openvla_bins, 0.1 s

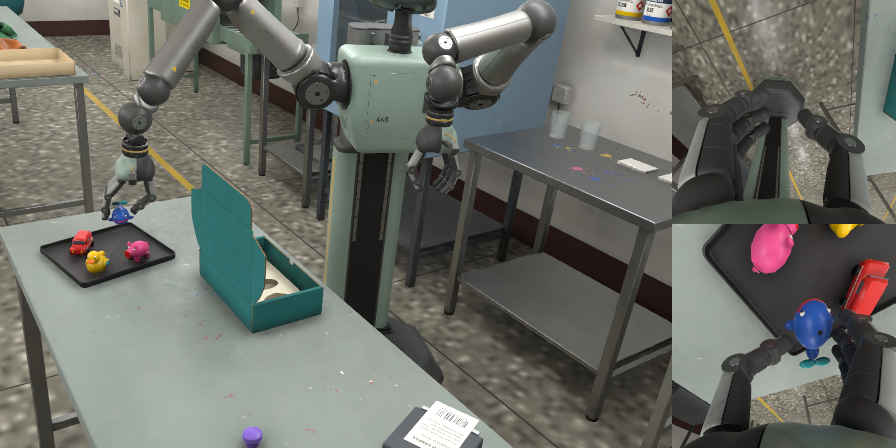R -490 -34 1672, -13 90 42, -96 0 -29, 46, tips 0 1 138, 23 67 147, 0 64 147, -23 67 147. L 214 -89 1565, -7 90 43, -97 3 -23, 32, tips 0 25 145, 23 -24 147, 0 -24 147, -23 -24 147. Base. Camera 805, 8 -90 -42

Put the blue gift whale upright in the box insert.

128 124 133 128 159 142 62 128 128 128 128 128 128 128 128 128 128 128 128 128 128 128 128 128 128 64 128 128 128 128 128 128 128 128 128 128 128 128 128 128 128
